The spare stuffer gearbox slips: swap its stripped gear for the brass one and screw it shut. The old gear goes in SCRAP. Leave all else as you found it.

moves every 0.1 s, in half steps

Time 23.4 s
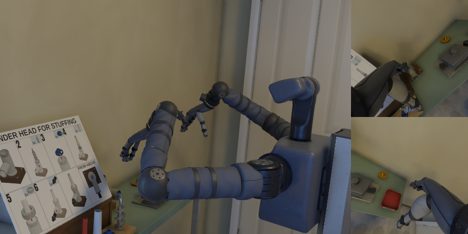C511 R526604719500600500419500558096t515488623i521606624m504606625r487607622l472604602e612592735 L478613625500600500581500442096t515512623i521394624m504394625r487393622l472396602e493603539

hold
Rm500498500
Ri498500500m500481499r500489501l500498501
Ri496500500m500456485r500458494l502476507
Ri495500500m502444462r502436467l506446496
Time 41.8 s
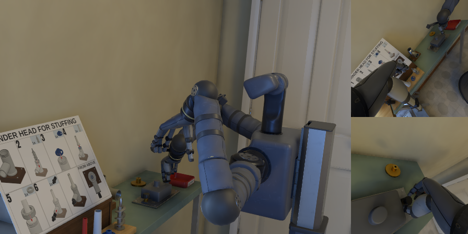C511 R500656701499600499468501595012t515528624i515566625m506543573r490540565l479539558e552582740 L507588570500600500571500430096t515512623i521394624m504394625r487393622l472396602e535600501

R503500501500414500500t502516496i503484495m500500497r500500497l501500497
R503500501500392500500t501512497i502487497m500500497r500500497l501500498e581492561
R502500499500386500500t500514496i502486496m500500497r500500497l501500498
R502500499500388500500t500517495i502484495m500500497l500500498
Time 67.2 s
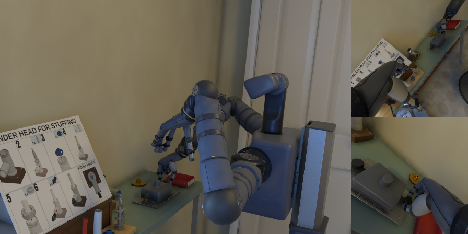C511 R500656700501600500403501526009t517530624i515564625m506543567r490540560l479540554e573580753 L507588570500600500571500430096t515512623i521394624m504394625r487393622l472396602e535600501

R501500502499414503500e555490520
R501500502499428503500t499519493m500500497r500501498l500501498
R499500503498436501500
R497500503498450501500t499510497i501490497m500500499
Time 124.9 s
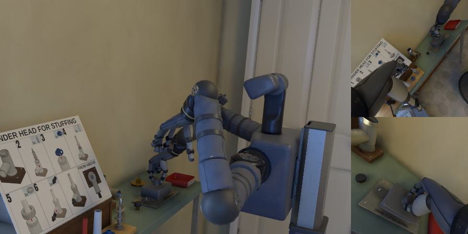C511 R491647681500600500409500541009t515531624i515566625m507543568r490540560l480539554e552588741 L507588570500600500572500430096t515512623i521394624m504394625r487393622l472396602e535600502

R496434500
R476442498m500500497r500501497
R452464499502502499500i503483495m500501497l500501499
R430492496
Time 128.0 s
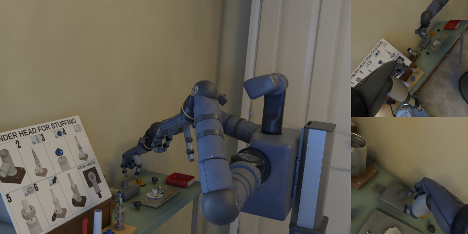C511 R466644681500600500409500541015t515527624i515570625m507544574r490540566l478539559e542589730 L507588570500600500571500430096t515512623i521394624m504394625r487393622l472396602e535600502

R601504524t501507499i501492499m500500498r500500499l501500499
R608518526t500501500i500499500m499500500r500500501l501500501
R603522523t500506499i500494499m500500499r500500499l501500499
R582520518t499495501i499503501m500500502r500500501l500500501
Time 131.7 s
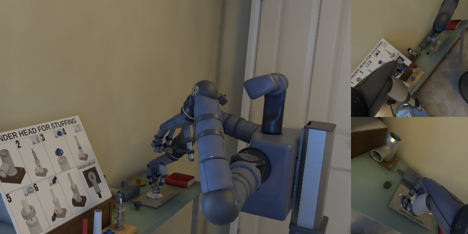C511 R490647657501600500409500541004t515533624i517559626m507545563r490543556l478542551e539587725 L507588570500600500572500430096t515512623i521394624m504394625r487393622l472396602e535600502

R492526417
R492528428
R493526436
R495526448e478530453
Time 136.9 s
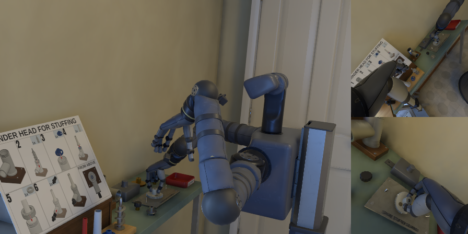C511 R489656677500600500409500541009t516529624i516561626m507544567r491540559l479539554e548603739 L507588570500600500572500430096t515512623i521394624m504394625r487393622l472396602e535600501

R500450500
R503438503m500501497l500501499
R514444525r499501499l500501499
R527462548
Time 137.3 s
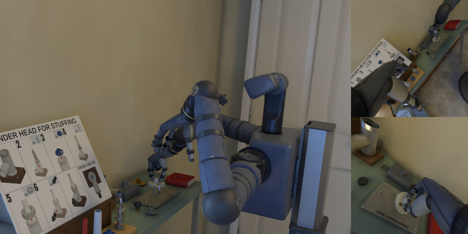C511 R491645680500600500409500541009t515529624i516561626m507545564r490541557l479541552e550597741 L507588570500600500571500430096t515512623i521394624m504394625r487393622l472396602e535600501

R540484572
R549500590
R554510597
R553514595
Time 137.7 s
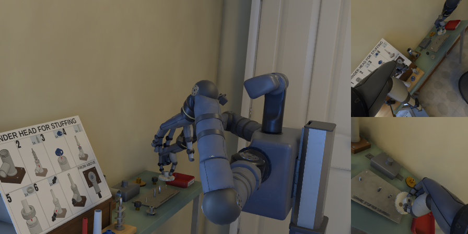C511 R501645699500600500409500541009t515529624i516561626m507545563r490541557l478541552e568597754 L507588570500600500571500430096t515512623i521394624m504394625r487393622l472396602e535600501

R552516594
R552518594
R551520590
R546518583
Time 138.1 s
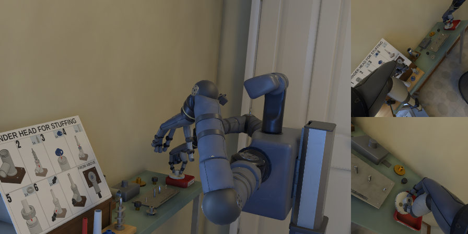C511 R512649719500600500409500541009t515529624i516561626m507545563r490541557l478541552e592600763 L507588570500600500571500430096t515512623i521394624m504394625r487393622l472396602e535600501

R535514566
R526510546
R513504523t501509498i502490497r500501499
Rt500507498i501492497
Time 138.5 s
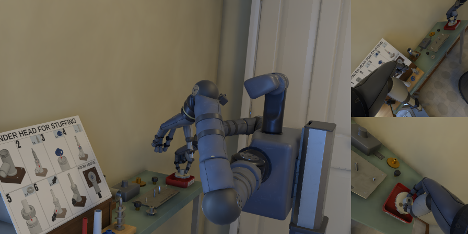C511 R517651727500600500409500541009t515529624i516561626m507545563r490542557l478541552e605602765 L507588570500600500572500430096t515512623i521394624m504394625r487393622l472396602e535600501

hold
hold
Rt501508498i501493498
hold
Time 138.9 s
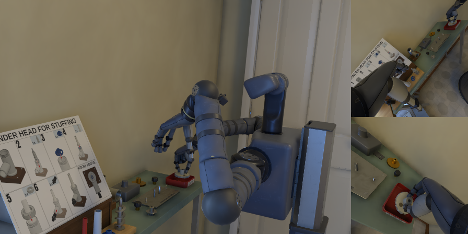C511 R517651727500600500409500541010t515529624i516561625m507545563r490542556l478541552e605602765 L507588570500600500572500430096t515512623i521394624m504394625r487393622l472396602e535600501

R501502502
R500506506
R500514506
R501526504
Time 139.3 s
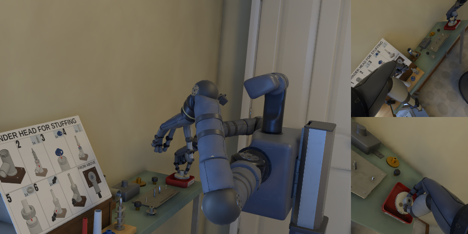C511 R517653728500600500409500541010t515529624i516561625m507545563r490542556l478541552e606602765 L507588570500600500571500430096t515512623i521394624m504394625r487393622l472396602e535600501

R501532502498500501500
R500528500
R500522500
R502516499
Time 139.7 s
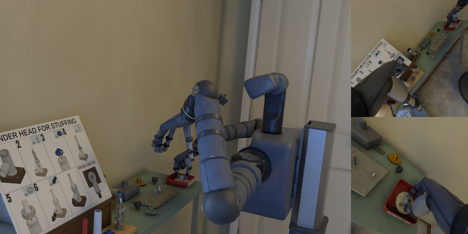C511 R517659728500600500409500541010t515529624i516561625m507545563r490542556l478541552e606605765 L507588570500600500571500430096t515512623i521394624m504394625r487393622l472396602e535600501

R500508500
R500504500
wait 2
Rt501506499i501494499
R500498500t500502500i500498500
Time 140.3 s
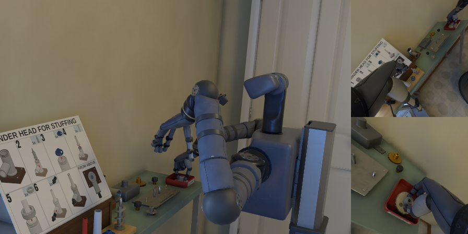C511 R517660728500600500409500541009t515529624i516561625m507545563r490542556l478541552e606605765 L507588570500600500571500430096t515512623i521394624m504394625r487393622l472396602e535600501

R500496500t500499500i500501500
R500494500t500498500i500502500
R500482500t500497500i500503500
R497468499t500496500i500504500
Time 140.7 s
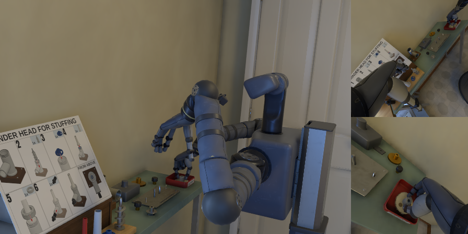C511 R517658728500600500409500541013t515527624i516564626m507545563r490542556l478541552e606605765 L507588570500600500572500430096t515512623i521394624m504394625r487393622l472396602e535600501

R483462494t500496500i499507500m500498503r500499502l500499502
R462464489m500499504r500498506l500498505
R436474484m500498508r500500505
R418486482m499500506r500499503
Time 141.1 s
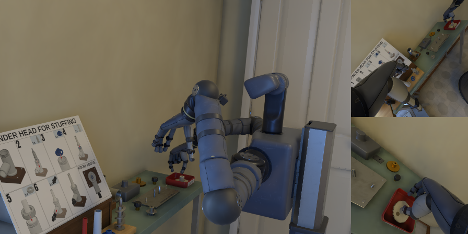C511 R509650726500600499409500541019t515523624i515570626m507543568r490541561l478539556e598602764 L507588570500600500572500430096t515512623i521394624m504394625r487393622l472396602e535600501

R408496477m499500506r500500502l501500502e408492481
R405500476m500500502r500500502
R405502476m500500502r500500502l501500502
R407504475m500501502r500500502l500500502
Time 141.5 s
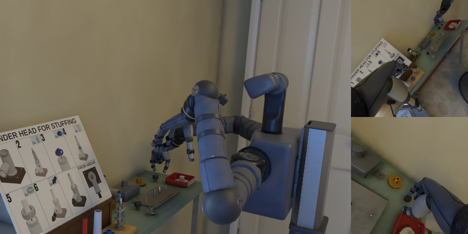C511 R489650721501600499409501541019t515523624i515571626m506543573r490541564l479539558e578601759 L507588570500600500571500430096t515512623i521394624m504394625r487393622l472396602e535599501

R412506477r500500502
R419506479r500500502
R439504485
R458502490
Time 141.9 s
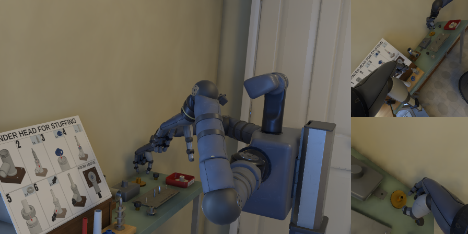C511 R473651717501600499409501541020t515523624i515571626m506544574r490541566l478539559e563602751 L507588570500600500572500430096t515512623i521394624m504394625r487393622l472396602e535600501

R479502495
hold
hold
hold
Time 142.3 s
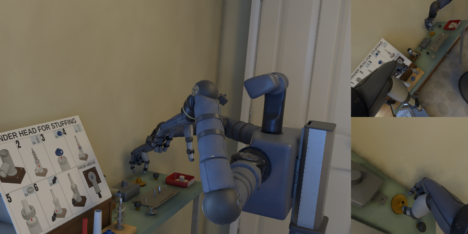C511 R469651716500600499409500541020t515523624i515571626m506544574r490541566l478539559e561602750 L507588570500600500571500430096t515512623i521394624m504394625r487393622l472396602e535600501

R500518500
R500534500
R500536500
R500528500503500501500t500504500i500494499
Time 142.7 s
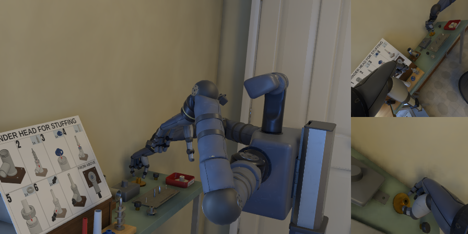C511 R469657716500600500409500541020t515523624i515571626m506544574r490541566l478539559e561605750 L507588570500600500572500430096t515512623i521394624m504394625r487393622l472396602e535600501

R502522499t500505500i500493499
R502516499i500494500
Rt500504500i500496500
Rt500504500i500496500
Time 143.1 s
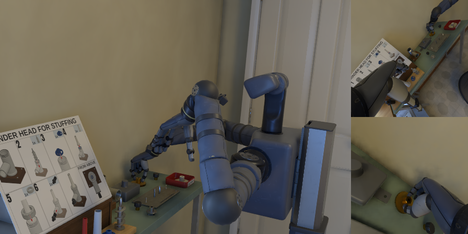C511 R469660716500600501409499541012t515528624i515564626m506544574r490541566l478539559e561606750 L507588570500600500572500430096t515512623i521394624m504394625r487393622l472396602e535600501

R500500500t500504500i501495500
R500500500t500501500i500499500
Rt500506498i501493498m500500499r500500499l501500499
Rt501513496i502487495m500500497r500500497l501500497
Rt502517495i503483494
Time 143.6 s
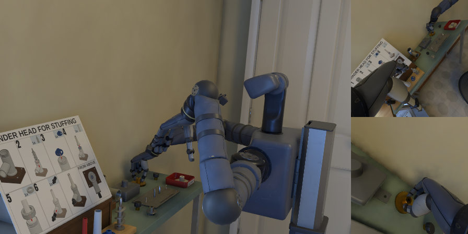C511 R469660716500600501409499541009t515530624i515562625m506544573r490541565l479539558e561607750 L507588570500600500571500430096t515512623i521394624m504394625r487393622l472396602e535600501

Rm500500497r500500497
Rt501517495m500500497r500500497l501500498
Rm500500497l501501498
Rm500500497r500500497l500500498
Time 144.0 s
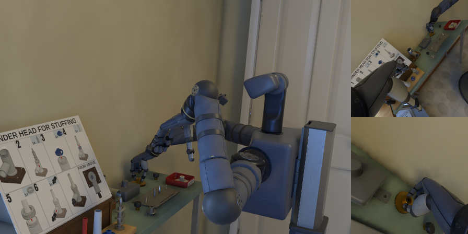C511 R469660716500600501409499541008t515530624i516561625m506544570r490540561l479539555e561607750 L507588570500600500572500430096t515512623i521394624m504394625r487393622l472396602e535600501

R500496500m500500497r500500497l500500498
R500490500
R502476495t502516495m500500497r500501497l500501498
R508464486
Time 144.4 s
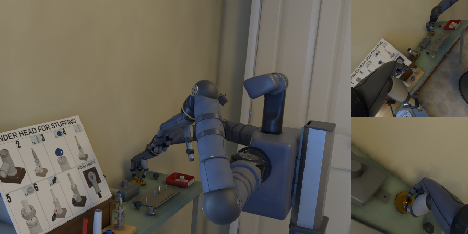C511 R470659716500600501409500541008t514531624i516561625m506544566r490540558l479540553e561606750 L507588570500600500571500430096t515512623i521394624m504394625r487393622l472396602e535600501

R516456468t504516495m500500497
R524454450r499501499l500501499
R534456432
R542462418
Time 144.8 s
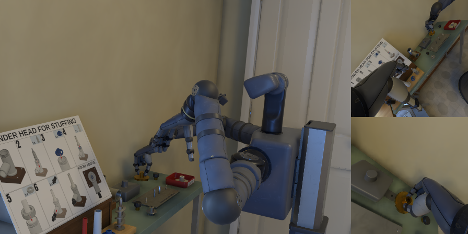C511 R474650706499600501409499541008t515531624i516561625m507544564r490542557l478541552e559601749 L507588570500600500571500430096t515512623i521394624m504394625r487393622l472396602e535599501

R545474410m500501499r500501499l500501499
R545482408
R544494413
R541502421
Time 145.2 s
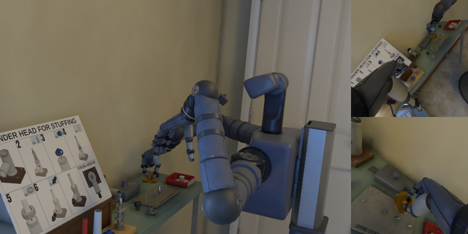C511 R484646687499600501409499541008t515531624i516561625m507545563r490543556l478542551e553599744 L507588570500600500572500430096t515512623i521394624m504394625r487393622l472396602e535599501

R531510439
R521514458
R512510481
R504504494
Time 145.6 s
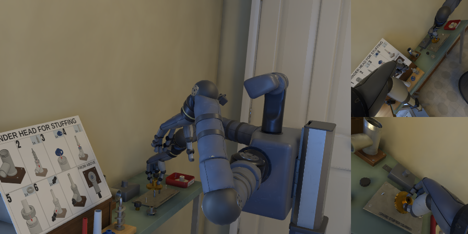C511 R489648677499600501409499541008t515531624i516561625m507545563r490543556l478542551e548600739 L507588570500600500571500430096t515512623i521394624m504394625r487393622l472396602e535600501

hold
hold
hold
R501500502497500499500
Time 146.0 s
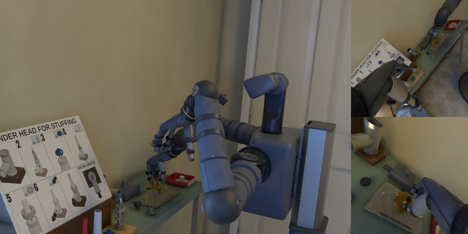C511 R489649677500600501409499541008t515531624i516561625m507545563r490543556l478542551e548600739 L507588570500600500571500430096t515512623i521394624m504394625r487393622l472396602e535600501

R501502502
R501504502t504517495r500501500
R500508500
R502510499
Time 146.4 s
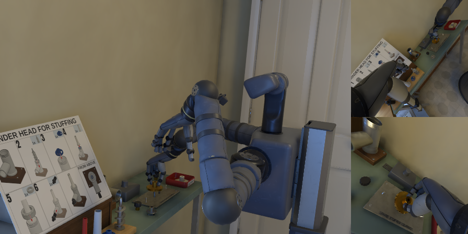C511 R489650677500600500409500541008t516531624i516561625m507545563r490543556l478542551e549601740 L507588570500600500571500430096t515512623i521394624m504394625r487393622l472396602e535600501

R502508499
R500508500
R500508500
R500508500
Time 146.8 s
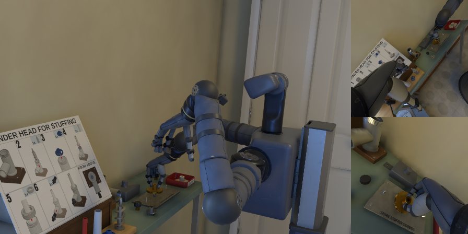C511 R489652677500600500409500541008t516531624i516561625m507545563r490543556l478542551e549602740 L507588570500600500572500430096t515512623i521394624m504394625r487393622l472396602e535600501

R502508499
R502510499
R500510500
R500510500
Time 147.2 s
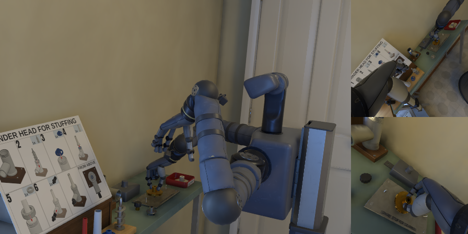C511 R489655677500600500409500541008t516531624i516561625m507545563r490543556l478542551e549603740 L507588570500600500571500430096t515512623i521394624m504394625r487393622l472396602e535600501

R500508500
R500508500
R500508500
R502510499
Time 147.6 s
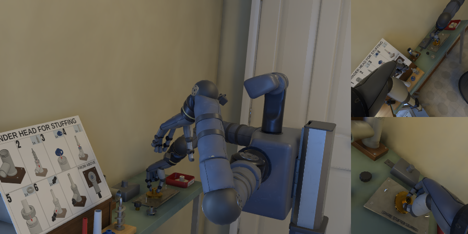C511 R489657677500600500409500541008t516531624i516561625m507545563r490543556l478542551e549604740 L507588570500600500571500430096t515512623i521394624m504394625r487393622l472396602e535600501

R502508499
R500504500
R500500500
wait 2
Rt501508498i501492498
Rt501500500i500500501
R500498500t500498500i500501500
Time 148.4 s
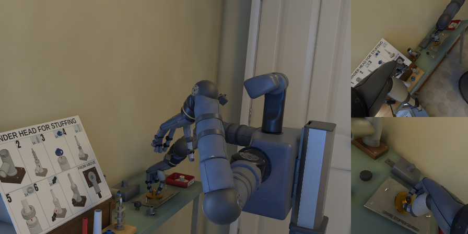C511 R489658677500600500409500541009t516530624i516562626m507545563r490543556l478542551e549605740 L507588570500600500571500430096t515512623i521394624m504394625r487393622l472396602e535600501

R500496500t500497500i500502500
R500492500t500497500i500503499
R500484500t500494500i500507500m500500502r500499502l500499501
R502476499t499495500i499506500m500498506r500500504l501497503
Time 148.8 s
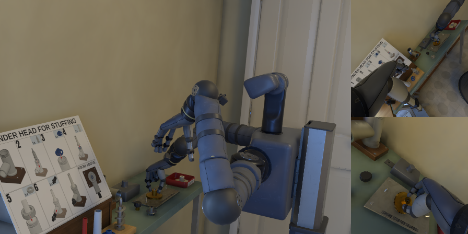C511 R489656677500600500409500541015t516526624i516566625m507545563r490543556l478542551e549604740 L507588570500600500572500430096t515512623i521394624m504394625r487393622l472396602e535600501

R501468497t499500500i499501500m500498507r500499504l500499504
R499464481m500499508r500497504l501498504
R498466456m500500506r500497504l501499506
R498476428m500500503r500500503
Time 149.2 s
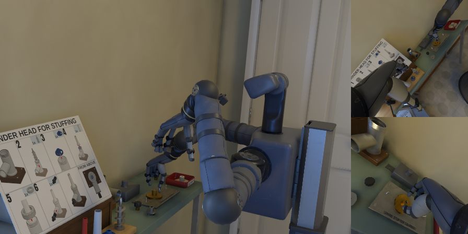C511 R489650674500600500409500541016t515525624i515568625m507543571r490541561l478540555e546600736 L507588570500600500572500430096t515512623i521394624m504394625r487393622l472396602e535600501

R498490411m500500502r500501503
R499502402r500500502
R499508400r500500502
R499510406
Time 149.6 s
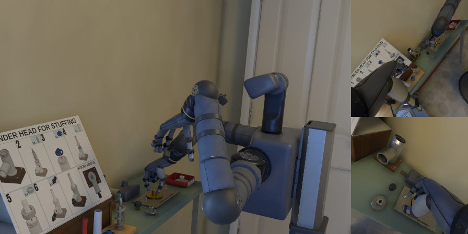C511 R489649652500600500409500541015t515526624i515568625m507543574r490540565l479539559e535599720 L507588570500600500572500430096t515512623i521394624m504394625r487393622l472396602e535599501

R501510416r500500501
R501508434
R499506453
R500502477
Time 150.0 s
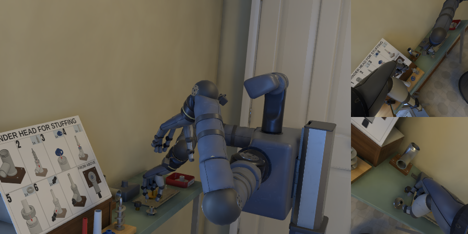C511 R488651638500600500409500541015t515526624i515568625m507543574r490541566l479539559e529600707 L507588570500600500571500430096t515512623i521394624m504394625r487393622l472396602e535599501

hold
hold
hold
hold
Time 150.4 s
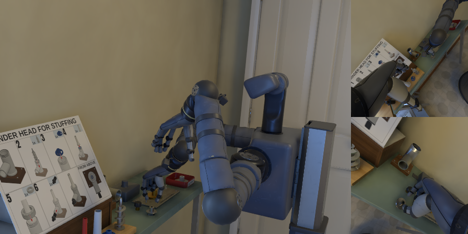C511 R488651637500600500409500541015t515526624i515568625m507543574r490541566l479539559e529600706 L507588570500600500571500430096t515512623i521394624m504394625r487393622l472396602e535600501

R501518502
R501536504
R501538504
R501528502501500502500t500504500i500496500
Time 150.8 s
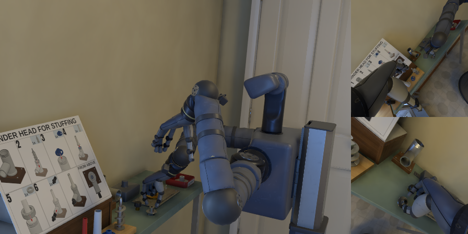C511 R488656637500600500409500541015t515526624i515568625m507543574r490541566l479539559e529603706 L507588570500600500572500430096t515512623i521394624m504394625r487393622l472396602e535600501

R500520500t499505500i500495500
R502514499t499505500i500495500
Rt500505500i501495500
Rt500505500i500495500
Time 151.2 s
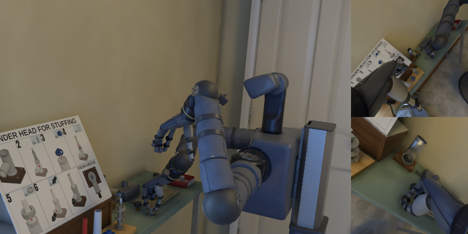C511 R489660637500600500409500541008t515531624i515563625m507543574r490541566l479539559e529604706 L507588570500600500572500430096t515512623i521394624m504394625r487393622l472396602e535600501

Rt500501500i500498500
Rt501506498i501494498m500500499
Rt501513495i502487495m500500497r500500497l500500498
Rt502517494i503483494l501500497
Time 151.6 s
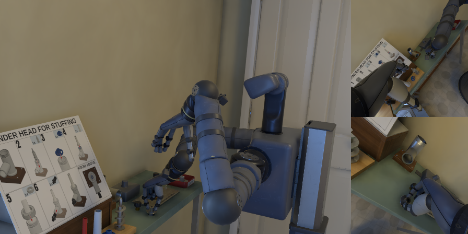C511 R489659637499600500409500541006t515532625i516561626m507543574r490540566l479539559e529604706 L507588570500600500571500430096t515512623i521394624m504394625r487393622l472396602e535600501

Rm500500497r500500497
R500500500t502517494m500500497r500500497l501501497
Rm500500497r500500497
Rt502514496i502487495m500500497l500500498
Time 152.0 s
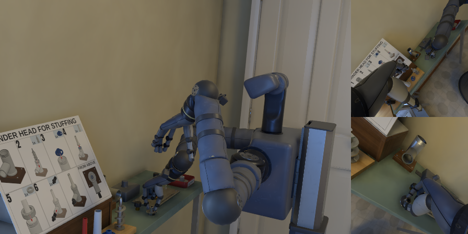C511 R489660637499600500409499541004t515533624i516560625m507544569r490540561l479540555e529604706 L507588570500600500572500430096t515512623i521394624m504394625r487393622l472396602e535600501

Rt501506499i501493498m500500497r500500497l500500498
R500496500m500500497l500500498
R501490502t501508498i500494498m500500497r500501498
R500478513l500501499
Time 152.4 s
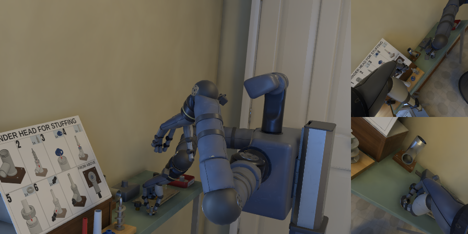C511 R489659637500600500409500541005t515532624i516560625m507544565r491541558l479540553e529604706 L507588570500600500571500430096t515512623i521394624m504394625r487393622l472396602e535600501

R503466525
R505460547i501493498m500501499r499501499l500501499
R507462570t502510497i502491497l500501499e526484563
R509464591t502511497i502490497m500501499r499501499e537488582 Le498502501
